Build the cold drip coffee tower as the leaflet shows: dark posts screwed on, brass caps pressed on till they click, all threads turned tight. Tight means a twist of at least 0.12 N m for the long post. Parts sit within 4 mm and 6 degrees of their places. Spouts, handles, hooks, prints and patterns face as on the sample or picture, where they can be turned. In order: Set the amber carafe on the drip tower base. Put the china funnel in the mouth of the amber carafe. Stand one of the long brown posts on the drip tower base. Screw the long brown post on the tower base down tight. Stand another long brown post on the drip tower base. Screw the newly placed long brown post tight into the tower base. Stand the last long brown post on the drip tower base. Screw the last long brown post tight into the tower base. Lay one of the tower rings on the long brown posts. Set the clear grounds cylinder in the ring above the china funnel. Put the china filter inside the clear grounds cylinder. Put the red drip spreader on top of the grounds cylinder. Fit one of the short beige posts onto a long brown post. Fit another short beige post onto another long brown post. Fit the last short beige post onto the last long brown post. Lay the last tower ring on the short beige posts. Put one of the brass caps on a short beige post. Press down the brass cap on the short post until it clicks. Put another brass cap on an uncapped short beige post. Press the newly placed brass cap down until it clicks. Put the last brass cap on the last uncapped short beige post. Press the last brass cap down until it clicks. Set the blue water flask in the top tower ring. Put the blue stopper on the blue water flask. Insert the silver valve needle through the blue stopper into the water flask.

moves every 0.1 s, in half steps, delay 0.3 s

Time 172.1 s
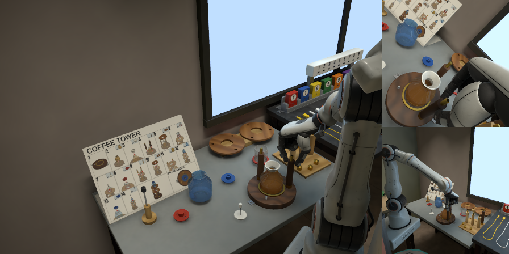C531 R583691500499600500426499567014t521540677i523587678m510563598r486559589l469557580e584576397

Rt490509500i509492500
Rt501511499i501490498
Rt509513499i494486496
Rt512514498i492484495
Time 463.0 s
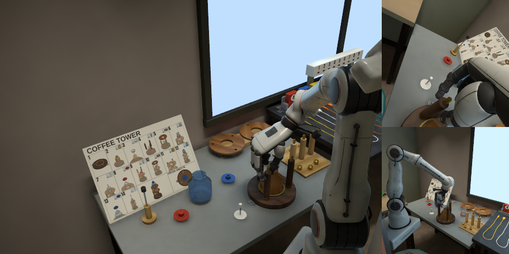C531 R557693484499600499401499486006t504546677i538582678m509564598r486559589l469558579e585576407

Rt513507499
Rt513507498i494488495
Rt514508498i494488495
Rt515509497i494488494
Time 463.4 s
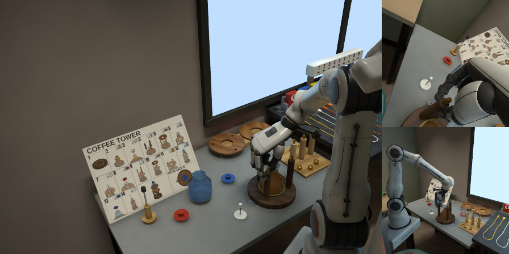C531 R557693484499600499401498486000t507553677i537578678m509564598r486559589l469558579e584576407

Rt516509497i494487494
Rt516510497i495487494
Rt516510497i495487495
hold
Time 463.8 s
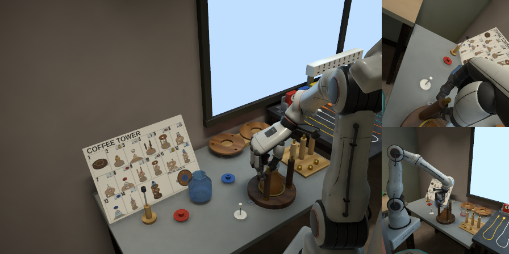C531 R556693485498600499401498485000t509552676i532581679m509564598r486559589l469558579e584576407

Rt510493501i497503500
Rt509489502i499507501
Rt508489502i500507501
Rt500496500i504504500
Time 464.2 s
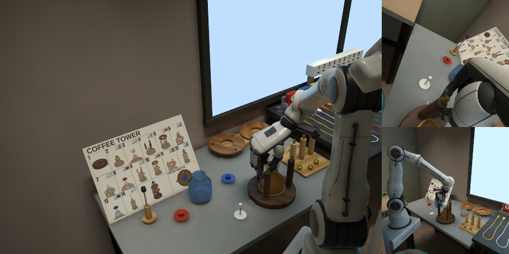C531 R556694485498600499401498485000t512552675i523580677m509564598r486559589l469558579e584576408

Rt490501500i509500500
Rt485506500i514495500
Rt485509500i513492500
Rt493509500i506491499
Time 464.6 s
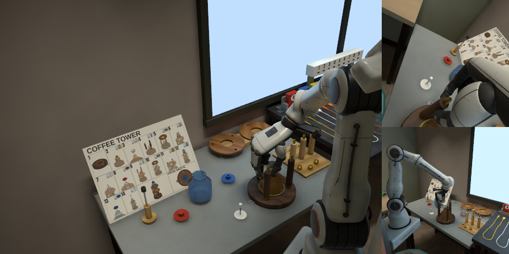C531 R557693484499600499401498485014t520540677i524587678m509564599r486559589l469558579e585576407

Rt503511499i498489497
Rt511514498i493486496
Rt512513498i492485495
Rt513507499i494488496
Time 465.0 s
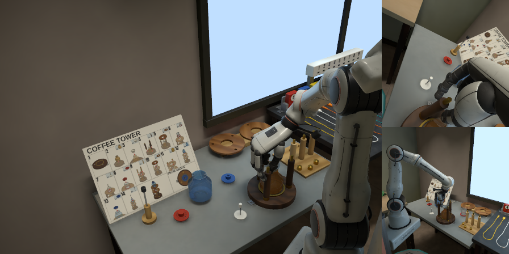C531 R557693484499600499401499486003t503548677i540580678m509564598r486559589l469558579e585576407

Rt514507499i495489495
Rt514508498i494488495
Rt514508498i493488495
Rt515509497i493488494
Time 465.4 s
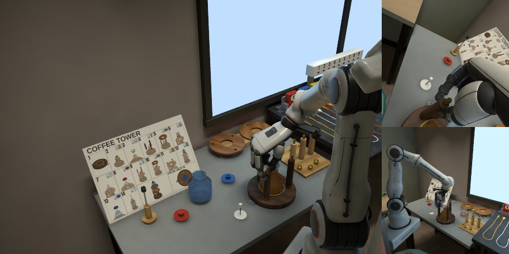C531 R557693484499600499401498485000t506553677i536578679m509564598r486559589l469558579e585576407

Rt516510497i494487494
Rt516510497i495487495
Rt516510497
hold
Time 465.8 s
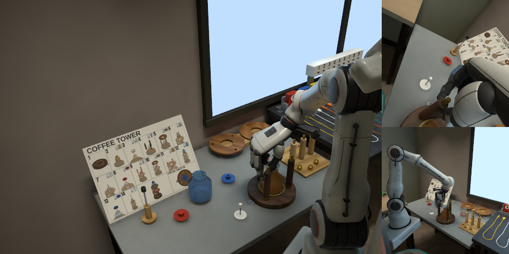C531 R556693485498600499401498485000t509551676i530581678m509564598r486559589l469558579e584576407

Rt509490501i499505500
Rt508488502i499508501
Rt506490502i501507501
Rt495498500i507502500
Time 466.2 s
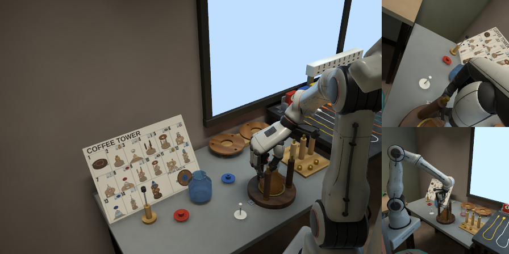C531 R556694486498600499401498485000t513552675i523580678m509564598r486559589l469558579e585576408

Rt487503500i513497500
Rt484508500i514493500
Rt490509500i510492500
Rt500510499i502491498
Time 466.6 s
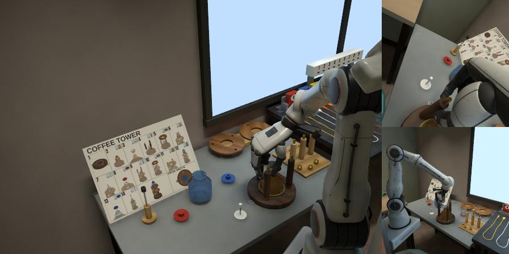C531 R557693484499600499401498486014t518540677i525587678m509564598r486559589l469558579e585576407

Rt509513499i495487496
Rt512514498i492485495
Rt513508499i493488496
hold
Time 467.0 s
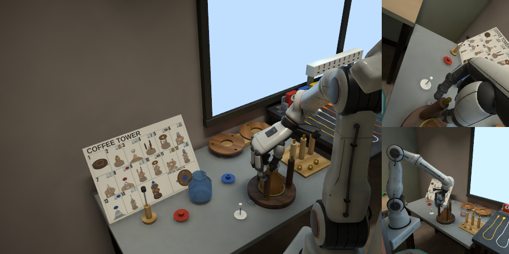C531 R557693484499600499401499486000t504550677i540579678m509564598r486559589l469558579e585576407

Rt514508499i494489495
Rt514509498i493488495
Rt515509497i493488494
Rt516510497i493487494
